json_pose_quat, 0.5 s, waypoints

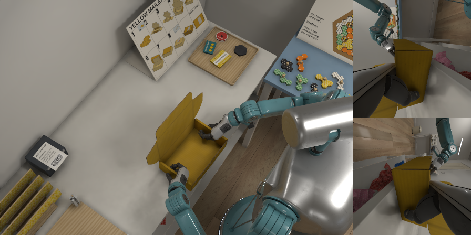R 466 -68 831, 71 1 -71, 1 100 3, 12, tips 15 34 124, 21 60 125, 4 62 125. L 479 171 833, 70 -9 -70, 9 100 -4, 4, tips 15 -37 123, 21 -56 124, 4 -56 124. Base. Camera 155 631 2365, 26 -39 -88, -82 -57 1
{"right": {"position": [0.466, -0.068, 0.831], "rotation": [0.383, 0.012, 0.924, 0.012], "gripper": 0.012, "thumb": [0.015, 0.034, 0.124], "index": [0.021, 0.060, 0.125], "middle": [0.004, 0.062, 0.125]}, "left": {"position": [0.479, 0.171, 0.833], "rotation": [0.383, 0.034, 0.922, -0.036], "gripper": 0.004, "thumb": [0.015, -0.037, 0.123], "index": [0.021, -0.056, 0.124], "middle": [0.004, -0.056, 0.124]}, "base": [0.000, 0.000, 0.000]}

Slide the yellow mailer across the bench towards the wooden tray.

{"right": {"position": [0.508, -0.089, 0.832], "rotation": [0.383, 0.003, 0.924, 0.016], "gripper": 0.000, "thumb": [0.019, 0.068, 0.107], "index": [0.020, 0.038, 0.115], "middle": [0.004, 0.050, 0.120]}, "left": {"position": [0.516, 0.149, 0.833], "rotation": [0.381, 0.023, 0.924, -0.033], "gripper": 0.000, "thumb": [0.017, -0.055, 0.116], "index": [0.020, -0.043, 0.120], "middle": [0.005, -0.050, 0.122]}}
